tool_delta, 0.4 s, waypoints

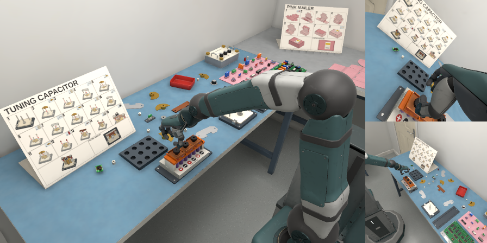R -19 669 756, 0 100 0, -68 0 73, 16, tips 17 25 107, 17 69 108, 6 43 74. Base. Camera 797, 2 60 80, 100 -3 0

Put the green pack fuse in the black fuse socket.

R501500500500500499499t500500500i500500500m500500500 B608491406
